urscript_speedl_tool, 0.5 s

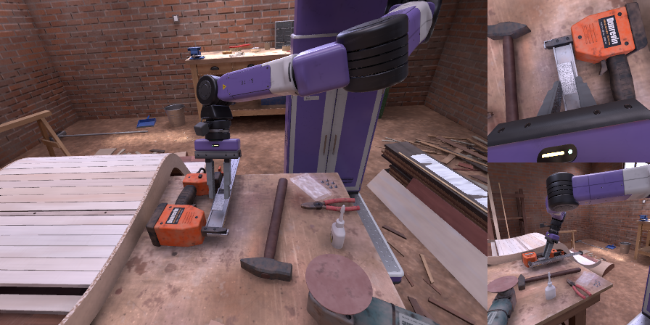R -90 396 488, -5 92 -39, -99 0 11, 29. Camera 465, -3 53 85, 100 7 0

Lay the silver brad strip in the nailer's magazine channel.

speedl(in_tool([-0.006, 0.002, 0.025, 0.00, -0.17, 0.01]), a=5)
rq_move(213)
